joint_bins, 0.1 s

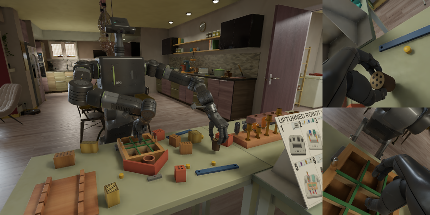R joints 77 14 -99 78 -64 92 69, 346 -32 67, -5 -4 -100, -99 10 4, 46, tips 15 17 125, 24 77 125, 6 77 125, -10 40 66, -22 39 59. L joints 61 48 -71 85 45 -57 47, 585 294 76, 0 0 -100, -100 -6 0, 32, tips 15 -21 124, 24 -68 125, 6 -69 125, -10 -42 56, -22 -42 51. Torso joints 354. Base. Camera 1147 -336 462, -84 47 -26, 49 87 -1

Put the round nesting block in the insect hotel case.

133 140 131 143 132 127 136 144 128 128 128 128 128 128 128 128 128 128 128 128 128 128 128 132 124 129 135 127 118 132 46 128 128 128 128 128 128 128 128 128 128 128 128 128 128 128 128 128 128 128
